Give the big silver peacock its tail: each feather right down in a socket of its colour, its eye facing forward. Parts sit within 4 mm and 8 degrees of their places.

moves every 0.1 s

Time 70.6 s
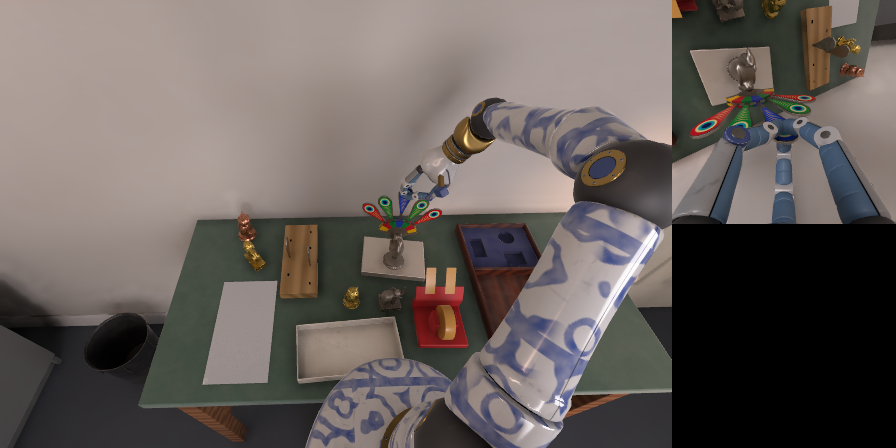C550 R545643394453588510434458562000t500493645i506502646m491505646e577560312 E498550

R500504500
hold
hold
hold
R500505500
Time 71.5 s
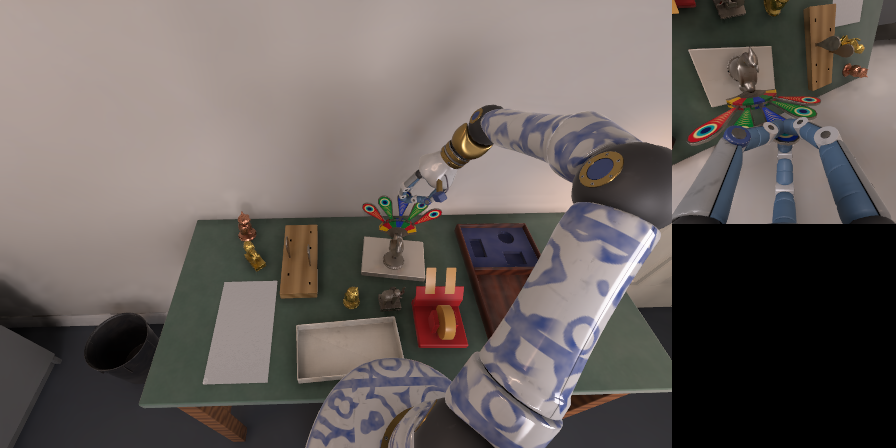C550 R545647394453588511434457561000t500494645i506502646m491506646e578562313 E498550

R500512500
R499509500
hold
hold
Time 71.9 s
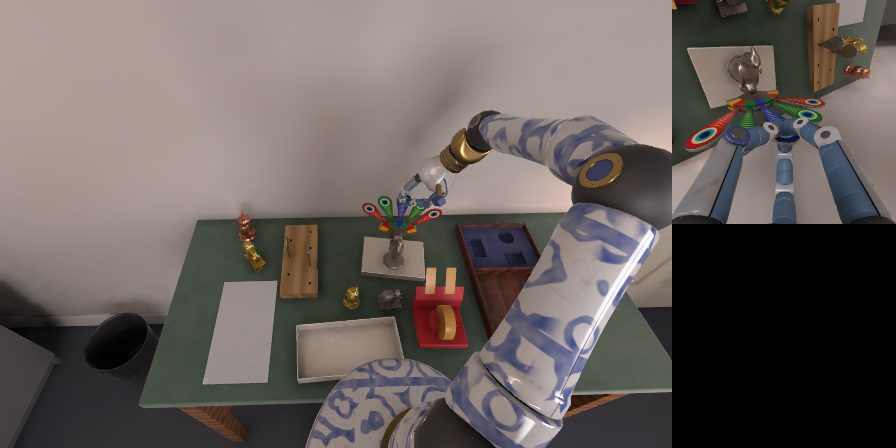C550 R545649394453588511434457561000t500494645i506502646m491506646e578562313 E498550

R500501500t500512493i483491488m518488488
R500499500t500504498i494497497m506496497
Rt500499500i501500500m500501500
Ri501501500m499501500
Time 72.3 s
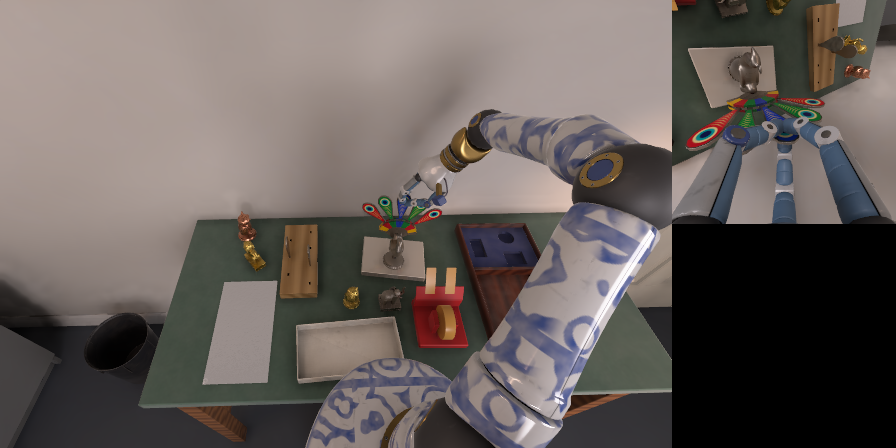C550 R545649394453588511434457561003t500492646i507503646m490507647e578562313 E498550

Rt500499499i501501499m499501499
Rt500498499i501501499m499501499
Rt500495500i506504500m496502500
Rt500491501i509506501m492504500
Rt500491501i508506501m494502500
